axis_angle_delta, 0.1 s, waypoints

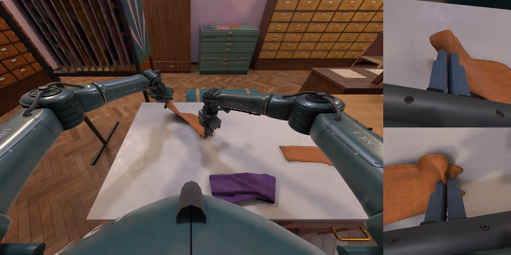R 548 -80 815, 0 0 -100, -86 -51 0, 4. L 717 137 897, 55 -9 -83, -16 -99 0, 4. Base. Head 0 45. Camera 110 0 1295, 71 0 -71, 0 -100 0

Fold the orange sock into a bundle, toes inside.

right position: -0.1 -0.1 2.3; rotation: 0.03 0.62 -0.78 0.4; gripper: 0.6
left position: 0.0 0.0 0.3; rotation: 0.20 0.96 0.17 0.3; gripper: 0.6
base: -0.1 -0.1 0.0
